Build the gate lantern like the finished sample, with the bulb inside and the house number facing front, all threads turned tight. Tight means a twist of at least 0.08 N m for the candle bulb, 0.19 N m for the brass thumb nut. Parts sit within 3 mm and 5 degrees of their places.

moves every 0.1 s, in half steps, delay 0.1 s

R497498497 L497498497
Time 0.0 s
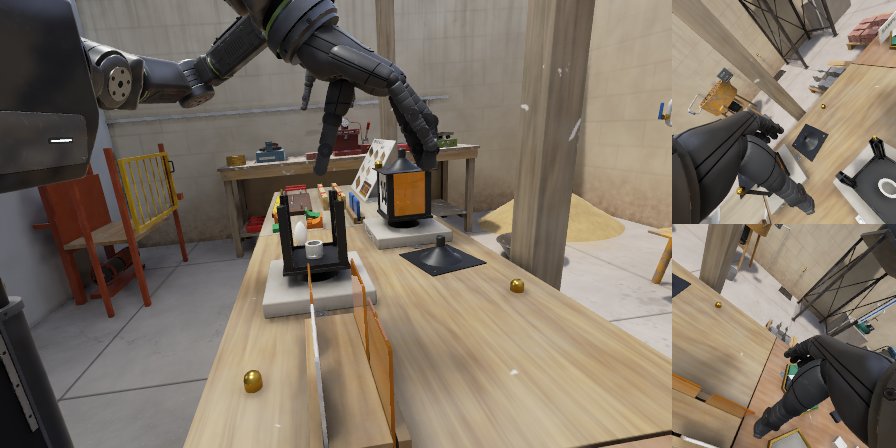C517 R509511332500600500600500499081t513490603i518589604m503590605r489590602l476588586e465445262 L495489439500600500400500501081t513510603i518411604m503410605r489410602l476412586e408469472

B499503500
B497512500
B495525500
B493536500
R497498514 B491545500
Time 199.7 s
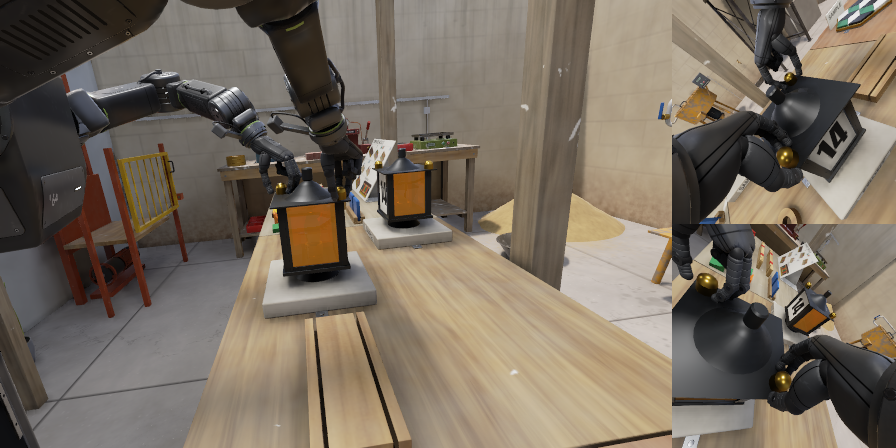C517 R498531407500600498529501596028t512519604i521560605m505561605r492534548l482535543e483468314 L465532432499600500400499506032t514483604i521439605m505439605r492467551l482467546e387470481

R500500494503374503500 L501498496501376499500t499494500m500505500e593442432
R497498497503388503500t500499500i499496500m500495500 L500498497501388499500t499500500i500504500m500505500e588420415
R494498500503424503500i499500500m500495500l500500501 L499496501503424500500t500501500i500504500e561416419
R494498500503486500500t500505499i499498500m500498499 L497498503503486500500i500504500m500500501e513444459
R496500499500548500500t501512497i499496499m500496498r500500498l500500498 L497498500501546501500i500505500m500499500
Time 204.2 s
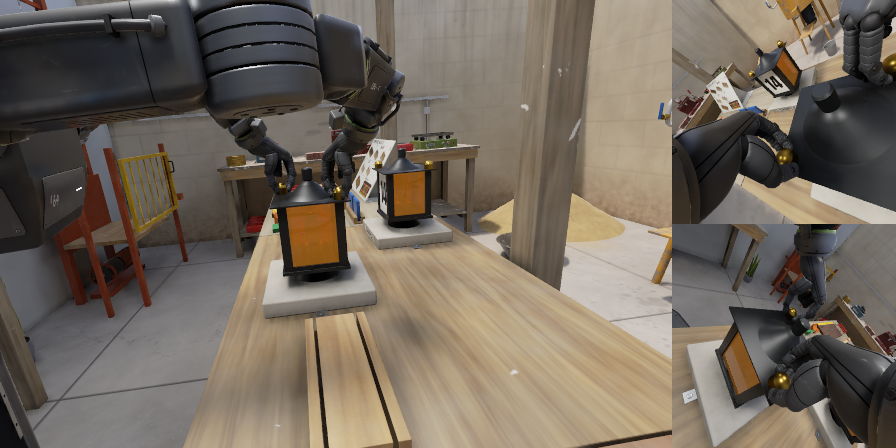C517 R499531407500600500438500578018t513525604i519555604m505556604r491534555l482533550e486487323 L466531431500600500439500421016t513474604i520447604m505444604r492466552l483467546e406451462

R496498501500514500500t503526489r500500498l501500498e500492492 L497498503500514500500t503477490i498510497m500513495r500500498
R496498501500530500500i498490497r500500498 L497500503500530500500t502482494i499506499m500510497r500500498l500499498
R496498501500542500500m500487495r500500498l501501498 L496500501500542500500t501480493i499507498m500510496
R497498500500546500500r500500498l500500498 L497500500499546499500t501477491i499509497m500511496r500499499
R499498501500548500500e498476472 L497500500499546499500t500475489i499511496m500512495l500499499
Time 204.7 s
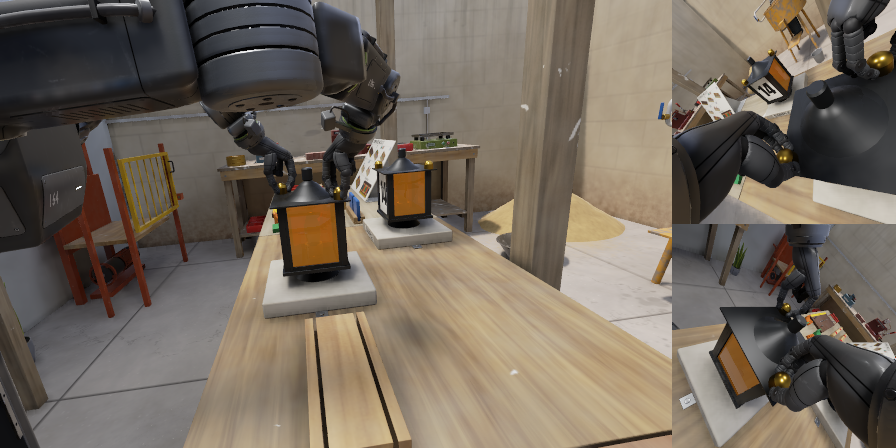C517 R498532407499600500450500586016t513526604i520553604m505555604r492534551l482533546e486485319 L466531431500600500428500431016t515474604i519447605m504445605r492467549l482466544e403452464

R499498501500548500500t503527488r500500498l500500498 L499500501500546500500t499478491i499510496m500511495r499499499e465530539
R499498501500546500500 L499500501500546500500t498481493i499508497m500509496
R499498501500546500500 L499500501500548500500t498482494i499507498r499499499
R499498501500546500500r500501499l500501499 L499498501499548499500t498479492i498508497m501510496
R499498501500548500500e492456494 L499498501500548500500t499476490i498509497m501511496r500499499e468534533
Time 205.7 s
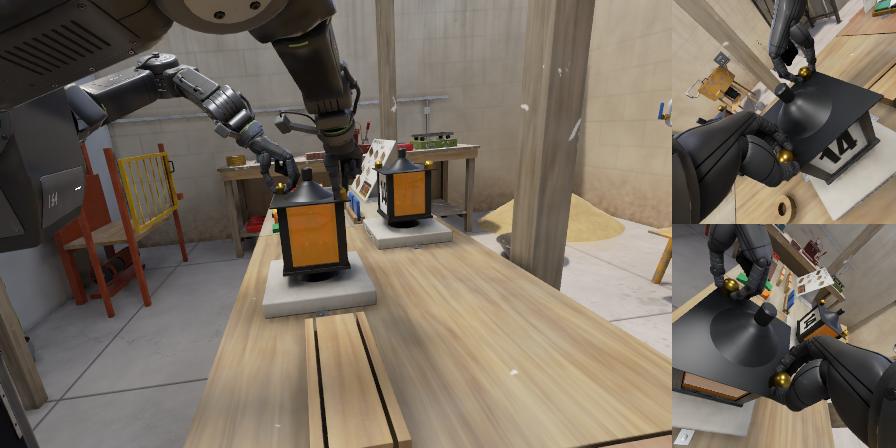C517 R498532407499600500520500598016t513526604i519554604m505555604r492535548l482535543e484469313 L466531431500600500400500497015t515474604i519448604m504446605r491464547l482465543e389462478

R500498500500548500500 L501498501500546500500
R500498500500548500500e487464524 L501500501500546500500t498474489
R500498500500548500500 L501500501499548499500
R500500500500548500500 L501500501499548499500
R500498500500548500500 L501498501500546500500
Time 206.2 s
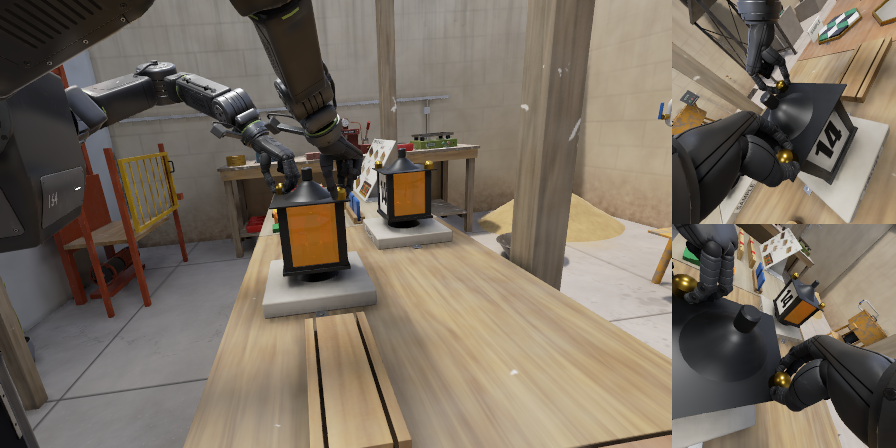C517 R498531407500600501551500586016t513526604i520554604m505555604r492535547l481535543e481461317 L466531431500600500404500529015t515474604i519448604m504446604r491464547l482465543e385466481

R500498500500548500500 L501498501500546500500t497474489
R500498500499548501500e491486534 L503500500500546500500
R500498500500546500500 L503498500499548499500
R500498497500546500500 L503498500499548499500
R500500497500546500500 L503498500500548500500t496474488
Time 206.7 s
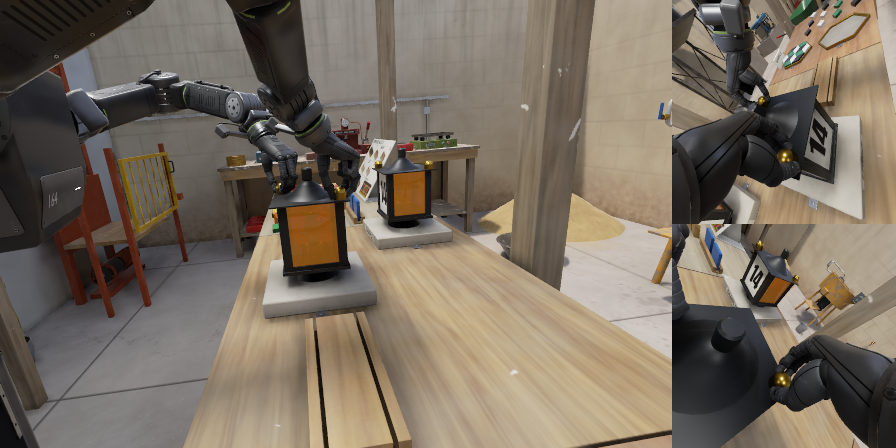C517 R498531407500600501581500559016t513526604i519554604m505555604r492535547l481535543e479458323 L465532431500600500423500564015t515474604i519448604m504446605r491464547l482465543e385472482

R500500497499548501500 L503498500500546500500
R500498497499548501500e488490542 L504498499500546500500
R500498497500546500500 L504498499500546500500
R500498497499546499500 L504498499500548500500
R500498497499546499500t505525489m500485493r500501499 L503498497500546500500t495475488
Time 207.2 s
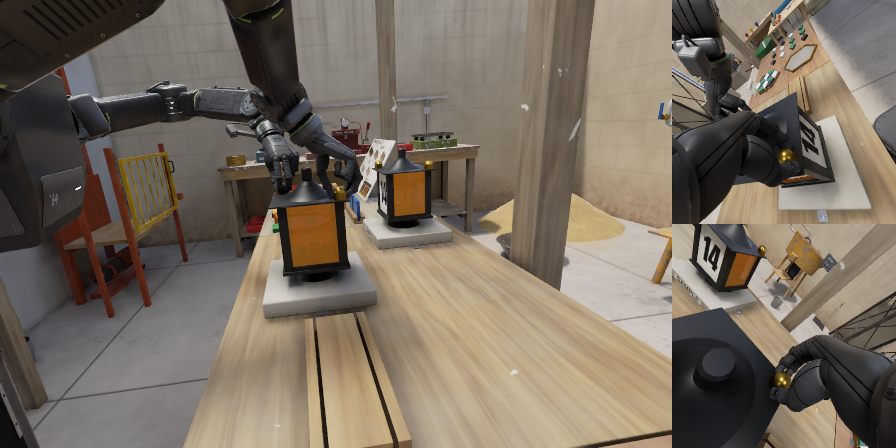C517 R498532408499600501597500526016t511526604i520554604m505556605r492535547l481535543e477456331 L465531432500600500451500587015t515474604i520448604m504445605r491464547l482465543e389478483

R500498497500532500500 L503498497500532500500
R501498496500516500500 L504498496500516500500
R500498494 L504498496500506500500
Rt509525489
Lt495475489m501513494
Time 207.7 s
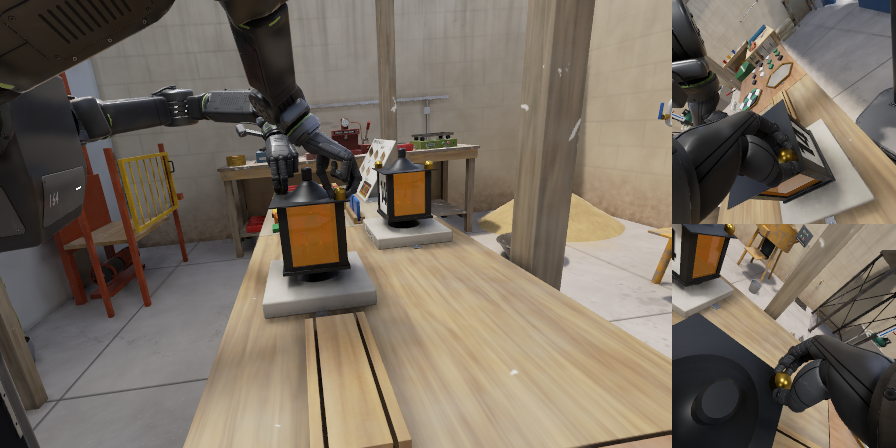C517 R498532408500600500600500505015t508527603i521553604m506556605r492536547l481536542e476456336 L465532432501600500471501596015t514473603i520447604m504445605r491464547l482465543e393480482

R501500496t510525489i497490497 L501498496
hold
Rt511526489
hold
Rt511524491i498491497m499486494 Lt498477491i499509498m499513495
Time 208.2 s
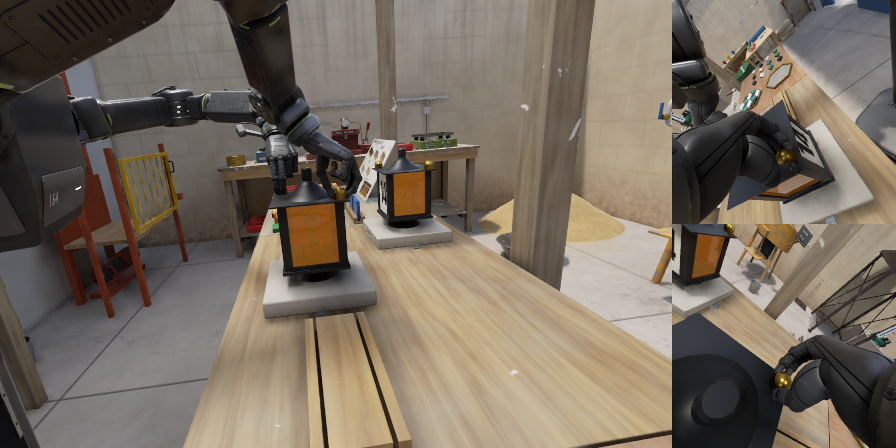C517 R498532408500600500600500505015t509526603i520553604m506556605r492536546l481536542e476456336 L465532432501600500472501596015t511474604i520448604m506444605r491464547l482465543e392481482

R500498494t505511497i499496499m499493498 Lt499489497i499504499m499506498
Rt499500500i500501500m500501500 L507498496t501500500i500499500m499500500
Rt500499500 Lt500501500i500498500m500499500
Rt500498500i499502500m501502500 Lt500501500i500498500m500498500
Ri499501500m500502500 Lt499501500i499498500m501498500
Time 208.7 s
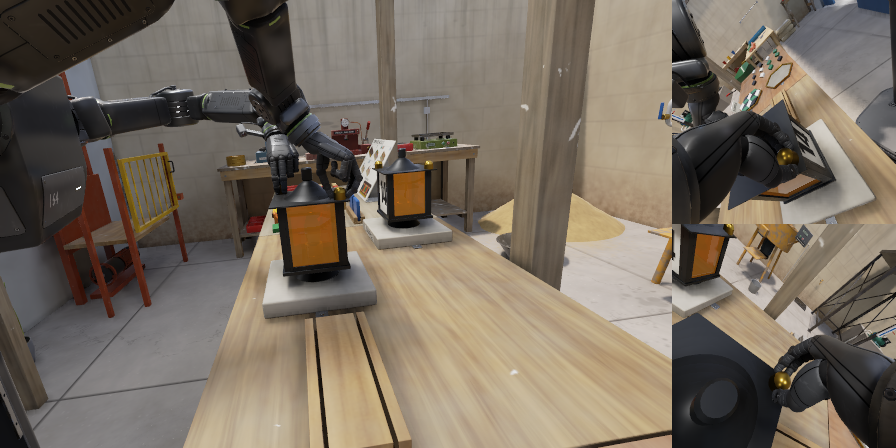C517 R498531408500600500600500505018t508525604i521555605m505557605r492536546l481536542e476456336 L465531432501600500472501596018t512476604i520447605m506443605r491464547l482465543e393481482

Rt500497499i500503500m500504500 Lt499502499i499497499m500496500
Rt502493500i500506500m500504500r500499503l500499503 Lt500505500i499494500r500500503l500500502
Rt503494500i500505500m500502500l501498504 Lt501506500i500494500m499498500r500501503l500501502
Rt503496501i499502500r500498506l501498505 Lt501504500i500497501r500502506l501502505
Rr500499503l500500503 Lt501501500r500500504l500501503
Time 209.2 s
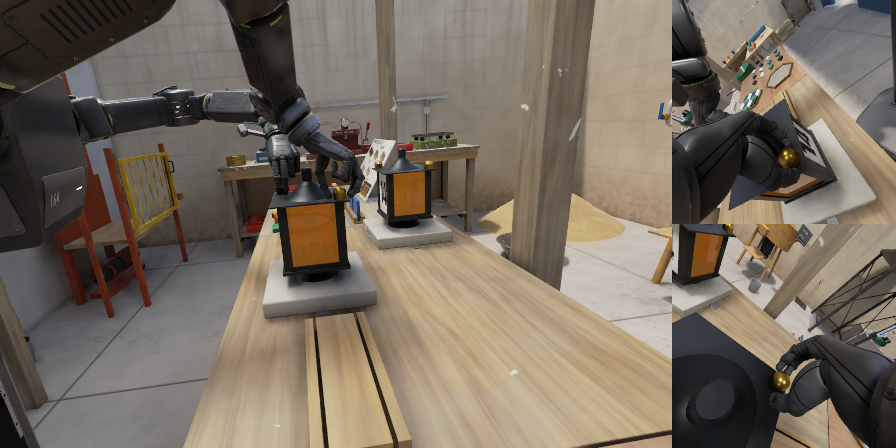C517 R498532407500600500600500505030t510518604i520561605m506561605r492535549l482534545e476456336 L466532432501600500471501596030t511481604i520440605m506439605r491465549l482465544e393481482

Rl500500502 Lr500500503
Rr500500502 Lr500500502l500500501
Ri500501500l500500501 Lr500500502l500500501
Rl500500501 L500498497501500501500
R500498497500482500500r500500502l500500501 L500498497501480501500i500499500r500500501l500500501
R500498497500454500500l501499502 L500500497501452501500l500500501
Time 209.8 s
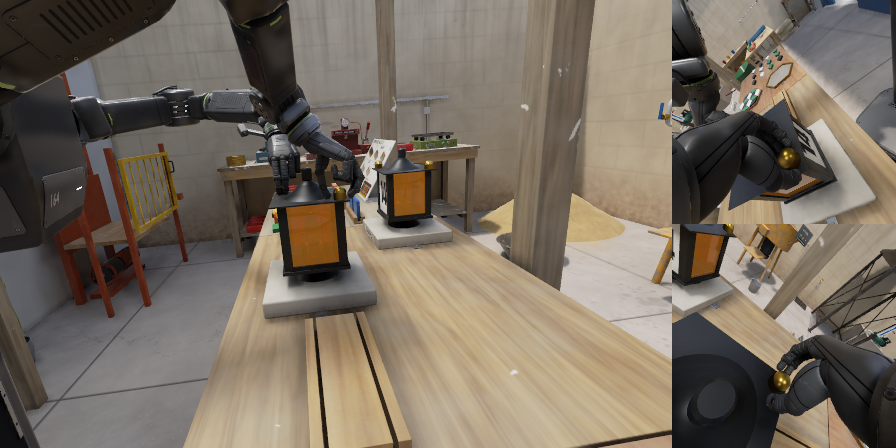C517 R498532407500600500600500506032t512517604i520561605m506561605r492534554l482534549e476456336 L466531432500600500471500596031t512483604i520439605m506439605r492465554l482467548e393481481

R499498496500420500500e518506438 L499500499501420499500r500501501e459468509
R496500496500394500500 L497500497501394499500l501500501
R497500494500382500500 L496498496500382500500
R499500496500380500500 L497498494499382499500
R503498497501382501500 L500498494499384499500
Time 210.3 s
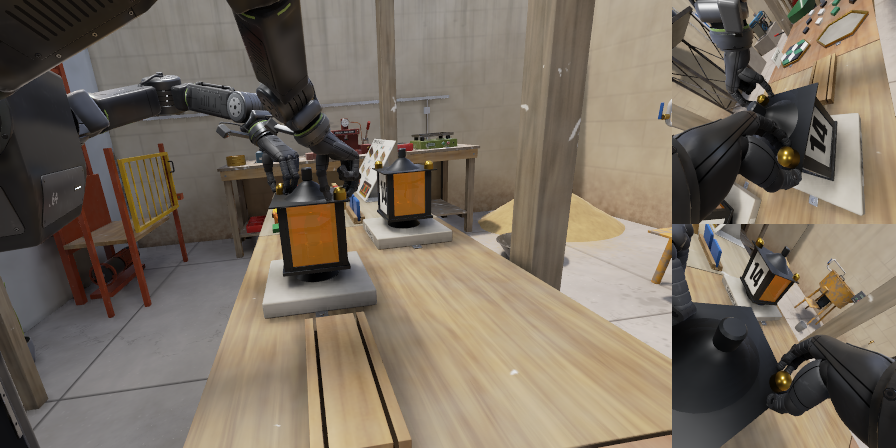C517 R498532407500600498573501568032t512517604i520561605m506561605r492534555l482533550e479458323 L466532432499600501416498554031t512483604i520439605m506439605r492466555l482467549e386472483

R503498500503384500500e526574450 L503498497500384497500
R503498500503388500500e532610461 L503498500500386497500
R501498499504398501500 L503498500499396496500
R501500496503412503500 L501498499500410497500
R497500497504440501500 L499498499501440499500
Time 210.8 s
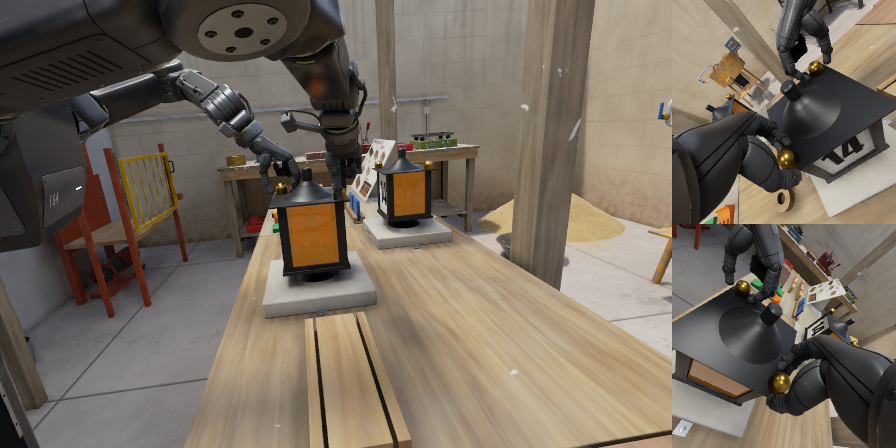C517 R498531407501600498504502600032t512517604i520561605m506561605r492534555l482533550e485475313 L466532432499600500402499480031t512483604i520439605m506439605r492466556l482467549e391464478

hold
R496498499501490499500
L497498500
hold
hold
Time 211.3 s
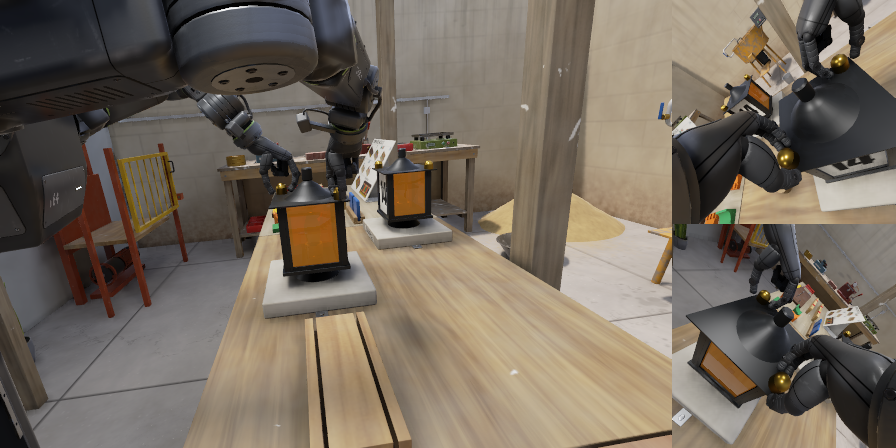C517 R498531407500600500477500597032t512517604i520561605m506561605r492534555l482533550e486482313 L466531432500600500411500455031t512483604i520439605m506439605r492466556l482467549e397463475

hold
hold
R497498500
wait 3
Rt501504500i500496500m500496500 Lt500499500i500501500m500501500
R497498500 Lt501493499i500504499m500503499r500500499
Rt501503500i500500501m499500500 L500498500t500499500i500502500m500501500r500499500
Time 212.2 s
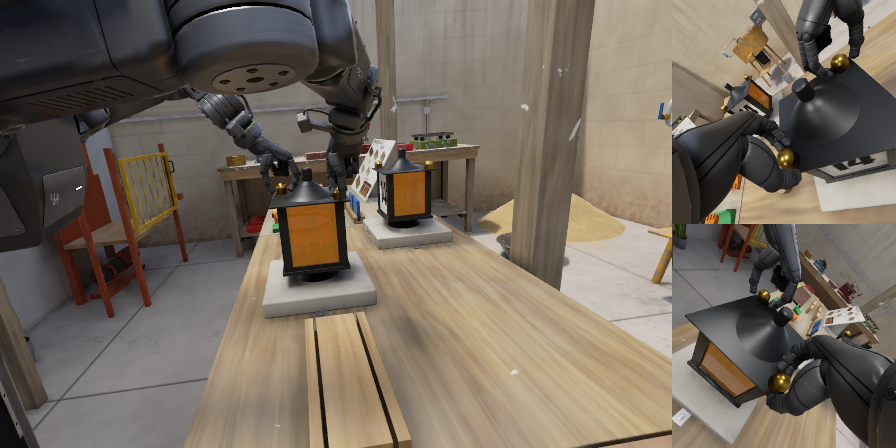C517 R498532407500600500478500597032t512517604i520561605m506561605r492534555l482533550e486482314 L466532432500600500411500455031t512483604i520439605m506439605r492466556l482467549e397463475

Rt501511498i500496500m499496499r500500499l500500499 Lt500496500i500502500m500502500
Rt500502500i500499500m500499500r499500500 Lt501487497i499507499m499507498r500500498l500500499
Rt501511497i500494498m500494498r500500499l500500498 Lt502475492i499512497m499512496l500500498
Rt500498500i500501500m500501501r500500501l500500501 Lt503474490i499512496m499512495
R499500501l500500501 Lt500503501i501496501m500497502r500500502l500500501
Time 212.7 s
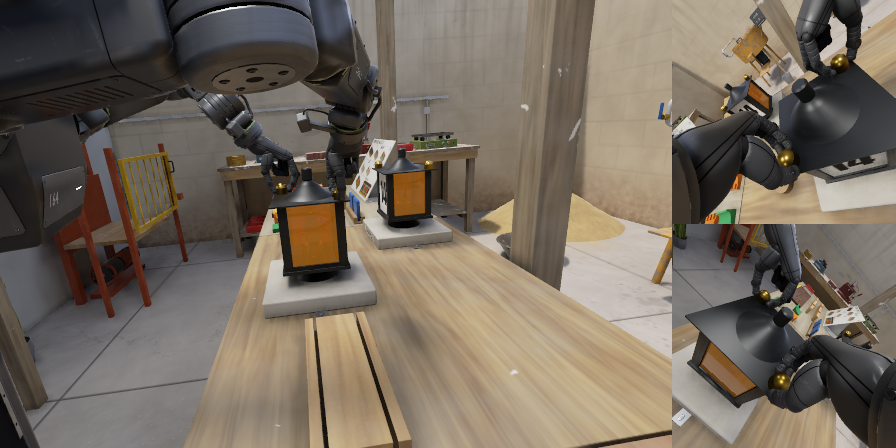C517 R498531407500600500478500597021t513523604i520557605m505557605r492534555l482533550e486482314 L466531432500600500411500455020t512477604i519445605m505444604r492466554l482467549e397463475

Rt500503499i500500501m500499500l500500501 L500498500t501494499i500501500m500501501r500500501
Rt501516496i499493499m500493498r500500498l500500498 Lt502483495i499506499m500506499r500499499l501500500
Rt503527490i499488496m500488495 Lt503472489i498513496m500512495r500500497l500500498
Rt503528489i499488496m500488495l501500498 Ll501500498
R497498500500508500500t503528489i499488496m499488495r500500498l501500498 L500498500500506500500t504472488i499513496m500512495r500500498l500500498
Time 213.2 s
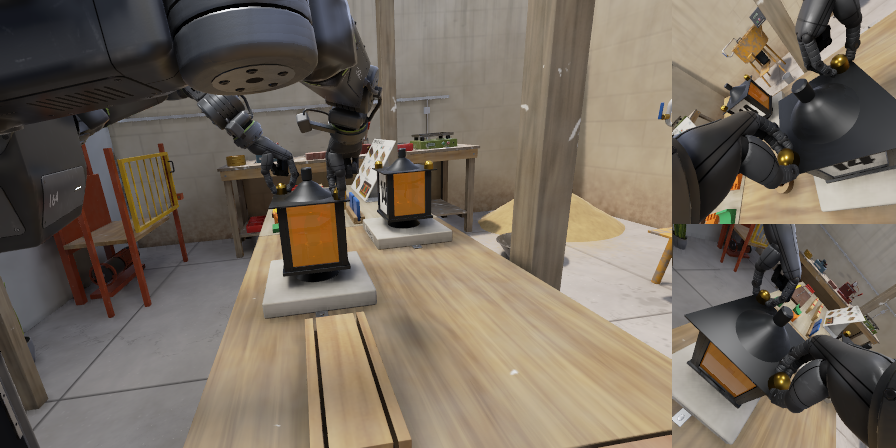C517 R498532407500600500478500597018t513524604i519555605m505555604r492534554l482533549e486482314 L466531432500600500411500455018t512476604i520446605m505446604r492466554l482467549e397463475

R497498500500522500500m499488495r500500498 L500498500500522500500r500500498l500500498
R499498501500536500500r500500498l500500498 L500498500500536500500r500500498
R499498501500544500500r500500498l500500498 L500498500499544499500t504472488r500500498l500499498
R499498501500546500500 L500500500499546499500
R499498501500548500500t507528488i497489496r500500498l500500498e492458500 L500500500500548500500i497511496r500499498l500499498e471506514
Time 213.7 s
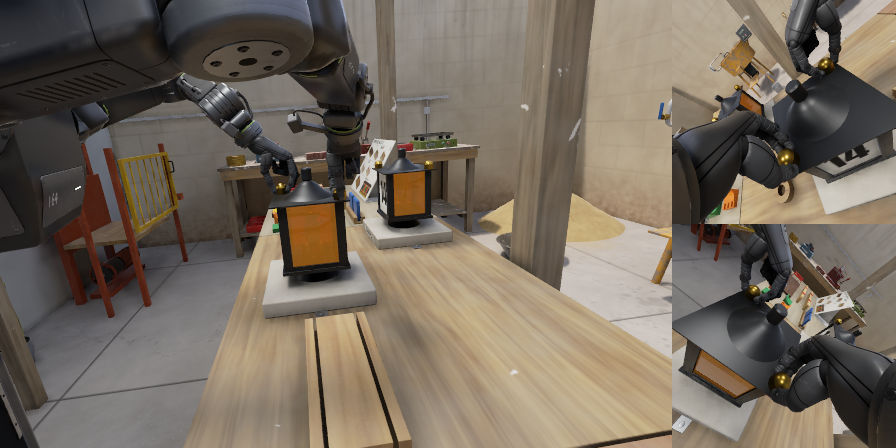C517 R498532407500600500495500600016t510525604i521553605m505554604r492534551l482533546e486479312 L466531432500600500404500472016t512475604i521448605m505446605r492466550l482466545e393465477

R499498501500548500500 L500498500500548500500
R499498501500548500500t510528488r500500498l500501498 L500498500500548500500
R499498501501548499500 L500498500499546499500
R500498500501548499500t513528488r500501499 L500498500499546499500r500499499l500499499
R500498500501542499500 L500498500501542499500
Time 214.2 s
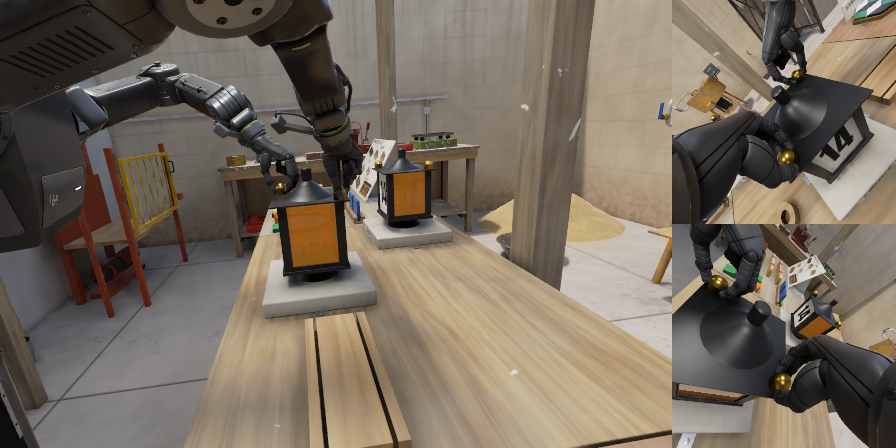C517 R498532407500600499528501596015t506525603i520552604m505554604r492534549l482533544e484470313 L466531432499600500400499504016t513476604i520448605m505446605r492465548l482465543e387467480

R500498500500532500500t516528488r499501499l500501500 L500498500501532499500e496502501
R497498500500524500500 L499498499500524500500
R497498500500520500500t518528487r499501499 L499498499500518500500
R497498500500518500500e496486513 L499498499500516500500
R497498500500518500500t520528487r500501499 L500498497500516500500
